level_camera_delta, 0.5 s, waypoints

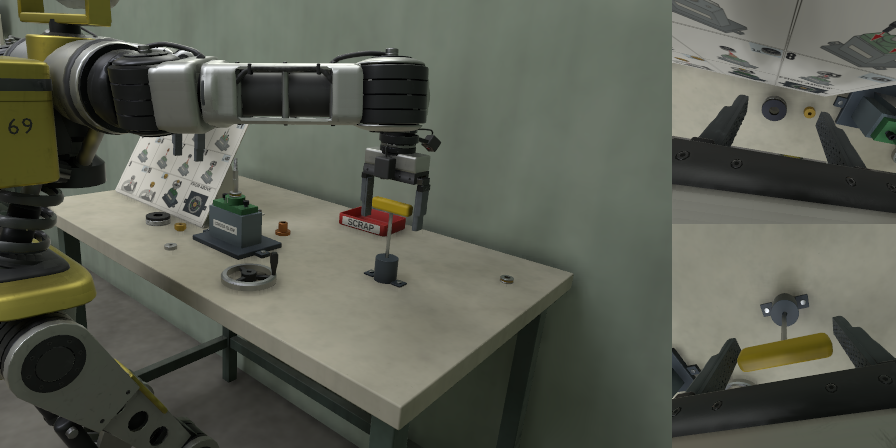R 119 262 913, 0 100 1, 75 0 -66, 104. L -341 228 1229, -3 100 -3, 75 0 -66, 78. Base. Camera 388, 2 30 95, 100 -6 0

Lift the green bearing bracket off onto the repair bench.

R500486500 L592500425480500517532 B500500500
